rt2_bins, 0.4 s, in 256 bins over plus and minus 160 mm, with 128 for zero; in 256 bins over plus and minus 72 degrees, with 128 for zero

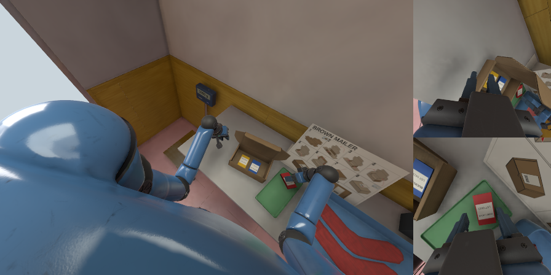R 570 -255 77, 20 17 -97, 66 -75 0, 65. L 553 184 176, 42 -26 -87, 32 -85 41, 26. Base. Camera 92 36 856, 49 29 -82, 51 -86 0

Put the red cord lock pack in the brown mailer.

0 129 128 122 128 128 128 78 128 128 128 128 128 128 184 128 128 128
